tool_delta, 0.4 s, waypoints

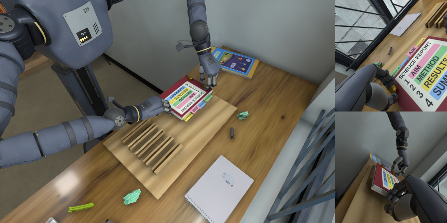R -40 584 469, 40 87 30, 69 -50 52, 8, tips 15 35 124, 21 58 125, 4 58 125, -12 59 122, -28 61 109. L 152 561 594, 0 100 0, -50 -1 87, 13, tips 14 -33 123, 24 -62 125, 5 -60 124, -10 -43 56, -22 -41 51. Camera 630, -2 78 62, 100 3 0

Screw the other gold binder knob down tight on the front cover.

R501500500501499501501t500501500i500500500m500501500l500500500 L500500499500500545488t501488496i499508497m501505497r499499500l500500500
